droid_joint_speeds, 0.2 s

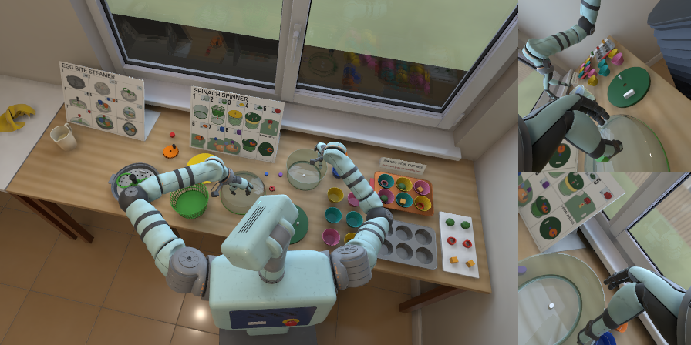R joints 48 47 -25 95 68 -93 61, 602 -262 144, -1 1 -100, 100 2 -1, 80, tips 12 -7 104, 18 86 105, 3 85 105. L joints 77 59 -74 109 115 -56 -14, 445 77 143, 0 1 -100, -4 100 1, 38, tips 13 -14 104, 17 -65 105, 3 -64 105. Torso joints 227. Base. Camera -180 72 1354, 51 -5 -86, -5 -100 3

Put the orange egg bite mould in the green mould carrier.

[0.18, -0.06, 0.04, -0.77, -0.31, 0.16, 0.10, 0.01, 0.000, 0.000, 0.000, 0.000, 0.000, 0.000, 0.000, 0.000, 0.000, 0.00, 0.00, 0.00, 0.00, 0.00, 0.00, 0.00, 0.53, 0.000, 0.000, 0.000, 0.000, 0.000, 0.000, 0.000, 0.000, 0.000, 0.000, 0.000, 0.000, 0.00]
